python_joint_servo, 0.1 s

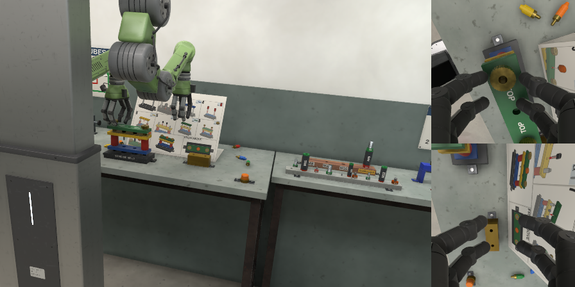R joints 0 -26 77 64 117 151 119, 454 -198 187, 0 0 -100, 100 -2 0, 36, tips 19 -26 146, 18 26 146, -18 25 146, -18 -25 146. L joints -27 -32 67 79 118 150 -55, 376 48 154, 0 0 -100, 94 -35 0, 36, tips 18 26 147, 18 -26 146, -18 -26 147, -18 25 146. Torso joints 791. Base. Camera -844 -605 499, 94 18 -30, 22 -97 7
right.servo_j([-0.004, -0.459, 1.340, 1.111, 2.047, 2.630, 2.072])
right.gripper.move(0.036)
right.move_thumb(0.019, -0.026, 0.146)
right.move_index(0.018, 0.026, 0.146)
right.move_middle(-0.018, 0.025, 0.146)
right.move_ring(-0.018, -0.025, 0.146)
left.servo_j([-0.470, -0.564, 1.167, 1.380, 2.064, 2.614, -0.959])
left.gripper.move(0.036)
left.move_thumb(0.018, 0.026, 0.147)
left.move_index(0.018, -0.026, 0.146)
left.move_middle(-0.018, -0.026, 0.147)
left.move_ring(-0.018, 0.025, 0.146)
torso.move(0.791)
base.move(0.000, 0.000, 0.000)

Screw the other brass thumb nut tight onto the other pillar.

right.servo_j([-0.004, -0.461, 1.347, 1.108, 2.044, 2.634, 2.069])
right.move_index(0.018, 0.027, 0.146)
left.servo_j([-0.458, -0.523, 1.152, 1.359, 2.048, 2.632, -0.479])
left.move_thumb(0.018, 0.026, 0.146)
left.move_index(0.018, -0.027, 0.147)
left.move_middle(-0.018, -0.025, 0.146)
torso.move(0.789)
